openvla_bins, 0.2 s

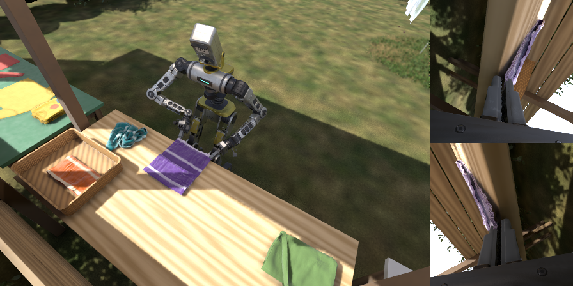R -245 -25 1499, -23 90 -37, 13 40 91, 3. L -23 95 1408, -78 61 -17, -13 -41 -90, 3. Base. Camera 1936, 6 -66 -75

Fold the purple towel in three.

129 125 127 148 138 121 9 130 125 128 149 137 121 9 128 128 128
